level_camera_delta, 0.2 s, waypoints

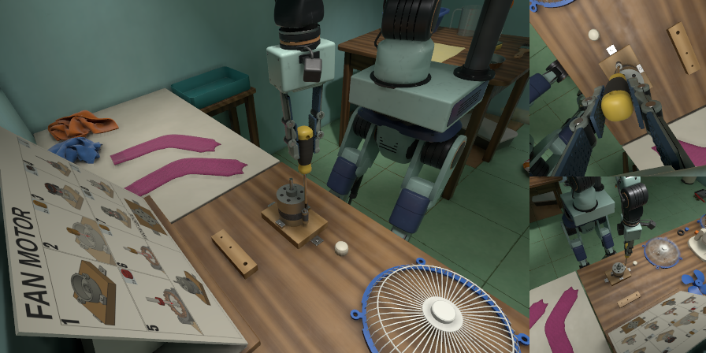R 44 324 493, 1 100 -4, -93 0 -38, 31. Base. Camera 1338, -6 63 78, 100 10 0

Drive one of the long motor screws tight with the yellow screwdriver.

R500498496500441500490 B500500500
